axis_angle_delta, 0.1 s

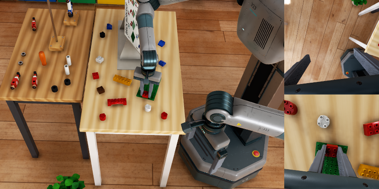R 538 -180 25, 0 0 -100, 73 -68 0, 30. L 635 370 402, 0 0 -100, 0 -100 0, 128. Base. Camera 1077 724 1365, -31 -53 -79, -89 44 5

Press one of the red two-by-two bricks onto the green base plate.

right rotation: 0.85 -0.30 0.43 0.1; gripper: 0.0
left position: 0.0 0.0 0.1
base: 0.0 0.0 0.0
